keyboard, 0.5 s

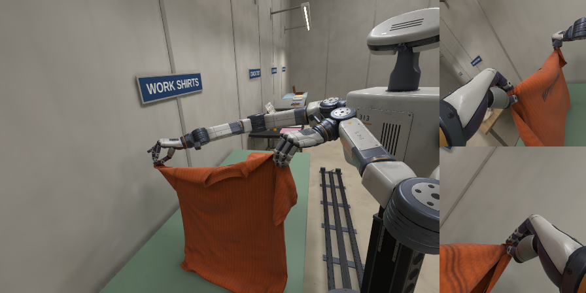R -314 314 791, -68 71 -20, -68 -70 -20, 0, tips 15 31 123, 21 45 124, 3 43 124, -12 47 121, -28 87 110. L 156 272 583, -57 82 4, 80 54 25, 0, tips 15 -41 125, 22 -51 126, 5 -50 126, -12 -47 122, -27 -49 109. Base. Camera 795, -4 33 94, 99 11 0

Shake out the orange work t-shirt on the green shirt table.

R> d13 f42 w32 L> d16 f42 w35 i1 l3
